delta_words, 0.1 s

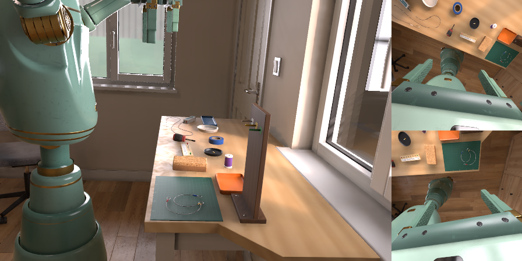R -116 -5 819, 0 100 0, 23 0 -97, 110. L -88 -44 1197, 0 100 0, 23 0 -97, 110. Camera 1279, 2 26 96, 100 -6 0

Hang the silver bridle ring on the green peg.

R right 25 away 35 ccw 5 L left 10 away 36 ccw 5
